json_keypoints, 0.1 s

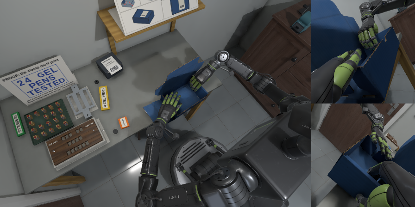R 454 -119 768, -1 23 -97, -12 97 23, 17, tips 15 39 122, 21 72 125, 4 71 125, -13 69 121, -27 70 109. L 427 95 747, 16 -51 -85, -46 72 -52, 28, tips 51 -105 75, 27 -144 97, 5 -153 102, -18 -145 97, -38 -123 86. Base. Camera 223 429 1668, 29 -28 -91, -59 -81 6
{"right": {"points": [455.2, -146.4, 885.0, 456.1, -137.3, 763.9, 451.7, -101.3, 772.3], "thumb": [15.4, 39.1, 122.3], "index": [20.8, 72.2, 125.4], "middle": [4.0, 70.7, 124.7], "ring": [-12.6, 68.8, 121.1], "little": [-27.3, 69.7, 109.5]}, "left": {"points": [408.4, 155.5, 848.4, 416.0, 112.3, 734.2, 438.3, 77.4, 759.1], "thumb": [51.1, -105.0, 74.8], "index": [27.1, -143.5, 96.8], "middle": [4.5, -153.2, 101.9], "ring": [-17.5, -145.0, 97.1], "little": [-38.5, -122.7, 85.8]}, "base": [0.0, 0.0, 0.000]}

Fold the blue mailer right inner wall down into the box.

{"right": {"points": [455.7, -147.1, 885.3, 455.6, -130.0, 766.1, 453.1, -109.3, 771.0], "thumb": [16.4, 53.1, 117.3], "index": [20.6, 58.7, 122.4], "middle": [4.8, 64.2, 122.7], "ring": [-12.5, 66.4, 120.1], "little": [-27.3, 68.7, 109.5]}, "left": {"points": [409.2, 155.3, 843.8, 414.4, 112.6, 729.2, 437.4, 77.3, 753.8], "thumb": [50.9, -105.0, 75.0], "index": [27.0, -143.3, 96.3], "middle": [4.8, -153.5, 101.6], "ring": [-18.0, -144.9, 97.7], "little": [-39.2, -121.2, 86.8]}}
